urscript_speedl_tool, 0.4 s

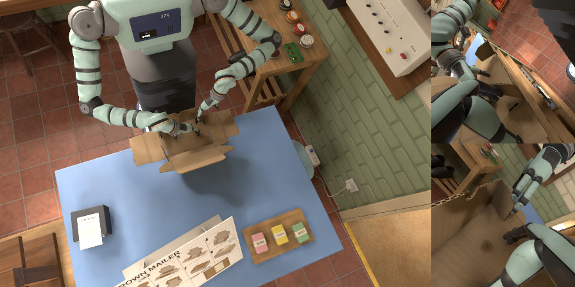R -37 1158 467, 4 99 -11, 96 -1 26, 81, tips 13 -8 102, 18 89 104, 4 90 105. L 62 1121 562, 20 97 -11, 85 -11 52, 81, tips 13 10 103, 18 -88 104, 3 -90 105. Base. Camera 2031, 8 93 35, 100 -8 0

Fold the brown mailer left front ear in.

speedl(in_tool([0.000, 0.000, 0.000, 0.00, 0.00, 0.00]), a=5) # right
rq_move(0) # right
set_thumb([0.000, 0.000, 0.000]) # right
set_index([0.000, 0.000, 0.000]) # right
set_middle([0.000, 0.000, 0.000]) # right
speedl(in_tool([0.060, -0.037, 0.013, -0.11, 0.25, 0.03]), a=5) # left
rq_move(0) # left
set_thumb([0.000, 0.000, 0.000]) # left
set_index([0.000, 0.000, 0.000]) # left
set_middle([0.002, 0.002, 0.000]) # left
set_base([0.000, 0.000, 0.000])
